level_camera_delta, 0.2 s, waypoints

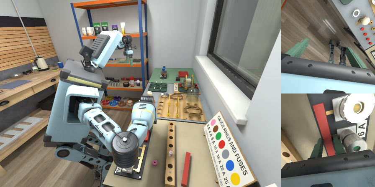R 15 584 603, 0 100 0, -97 0 23, 30. L -123 305 1198, 0 100 0, 37 0 -93, 110. Base. Camera 1461, -3 47 88, 100 6 0

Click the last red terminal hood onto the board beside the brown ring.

R500473500500500500500 L500500500
